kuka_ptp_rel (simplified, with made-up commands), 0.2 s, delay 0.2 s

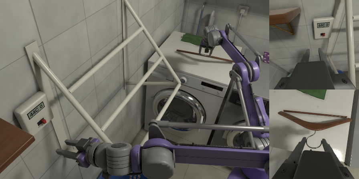R joints 54 43 84 -5 64 32, 373 -801 122, 6 -40 -91, -99 -13 -1, 58. L joints 24 -3 83 55 29 -58, 570 336 339, 91 0 -42, 0 -100 0, 31. Torso joints 260. Camera 167 607 972, 35 -66 -66, -88 -48 1

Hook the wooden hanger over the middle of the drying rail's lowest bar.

R: PTP_REL {A1 0.38, A2 -1.75, A3 -5.21, A4 0.19, A5 -0.02, A6 -0.43}
R: GRIP(47.9)
